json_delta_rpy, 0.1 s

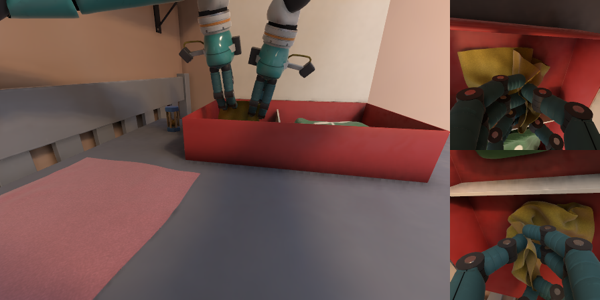R 668 1 874, 28 19 -94, -96 13 -25, 0, tips 0 -5 142, 12 5 144, -12 6 144. L 660 67 895, 30 -14 -94, 95 -2 30, 0, tips 0 5 143, 12 -8 145, -12 -5 145. Base. Head 8 22. Camera 190 13 966, 92 13 -37, 14 -99 0

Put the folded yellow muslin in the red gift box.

{"right": {"position": {"x": -3.7, "y": 0.4, "z": -3.4}, "rotation": {"roll": 0.1, "pitch": 0.7, "yaw": 0.2}}, "left": {"position": {"x": -5.0, "y": 0.3, "z": -4.3}, "rotation": {"roll": 0.1, "pitch": 0.9, "yaw": -0.2}}}
